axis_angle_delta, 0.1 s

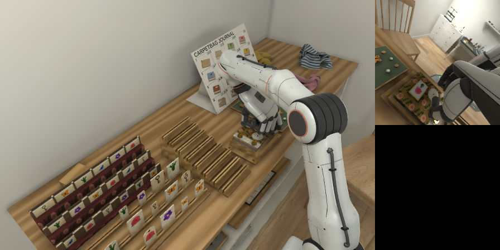R 457 -313 888, 1 3 -100, -98 -19 -2, 22, tips 24 36 155, 24 97 157, 9 61 106, -14 57 93, -30 55 85. Base. Camera 92 474 1634, 52 -56 -65, -75 -66 -3

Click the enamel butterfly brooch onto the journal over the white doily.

position: 0.2 -1.7 0.7; rotation: 0.35 -0.24 0.90 9.4; gripper: 1.7; thumb: 0.0 0.1 0.0; index: 0.0 -0.1 0.0; middle: 0.0 0.1 0.0; ring: -0.1 0.0 0.0; little: -0.1 0.0 0.0
base: 0.0 0.0 0.0
